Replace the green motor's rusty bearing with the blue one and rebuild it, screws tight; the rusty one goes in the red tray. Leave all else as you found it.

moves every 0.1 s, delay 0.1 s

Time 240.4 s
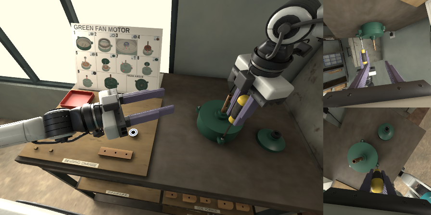C549 R555590318500600501523501403029e602497264 L506576324594506534466500594060e375562270 E512549

R500505499500442500500e509513501
R500505499500439500500e507512502
R501505500499439500500e507513502
R501505500499440500500e507514502
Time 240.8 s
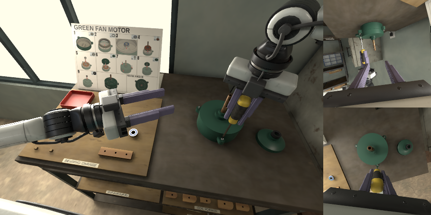C549 R555590318500600501588501453029e605501265 L506576324594506534465500594060e376562270 E512549

R501505500500440501500e508514501
R501505500500439501500e506512501
R501505500500439500500
R500505500501439500500
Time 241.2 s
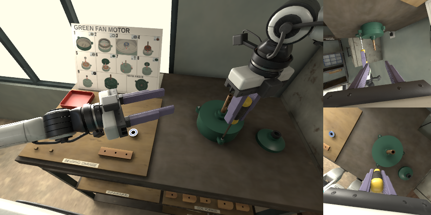C549 R555590317499600499592501539029e607506266 L506576324594506534466500594060e375562270 E512549

R501505500501439500500
R501505501500439501500e504510501
R501505501500440501500e503508501
R500505501500440501500
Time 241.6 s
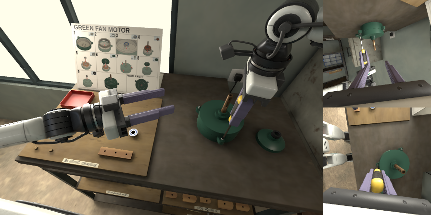C549 R555590317500600498527502596029e608510267 L506576324594506534466500594060e375562270 E512549

R500505501501439501500
R500505501501439501500
R500505501500439501500e503507500
R500505501500439501500
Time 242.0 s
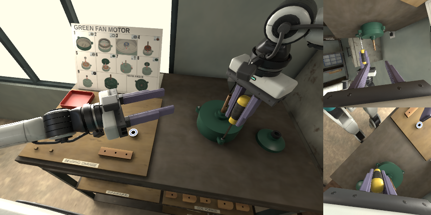C549 R555590317501600499442502581029e609514267 L506576324594506534465500594060e375562270 E512549

R500505501500440501500
R500502500500440500500
R500502500500440500500e502506500
R500502500500444500500
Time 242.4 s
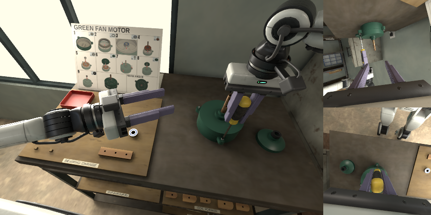C549 R555591317501600500400501505029e610517267 L506576324594506534466500594060e375562270 E512549

R501502500500465500500
R501502500500487500500
R501502500500497500500
hold
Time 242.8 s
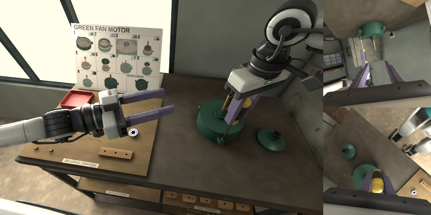C549 R555591317501600500407501464029e610518267 L506576324594506534466500594060e375562270 E512549

R500501500
R500498500
R500495500500504500500
R500494500500525500500
R501497500500547500500e498491499
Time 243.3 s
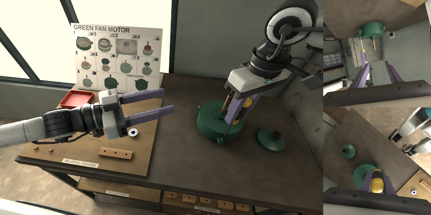C549 R555590317501600500406501465029e610518267 L506576324594506534465500594060e375562269 E512549

R500499500500557500500
R500500500500559500500
R500500500500560500500
R500500500500560501500e498492499
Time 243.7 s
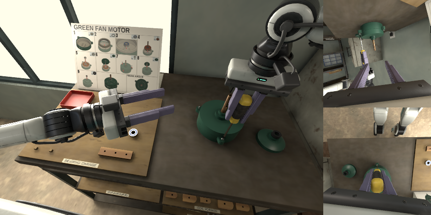C549 R555590317501600499414501552029e610514267 L506576324594506534465500594060e375562269 E512549

R499500500500559500500
R499499500500559500500
R500499500500559500500
R500500500501559500500e499491497
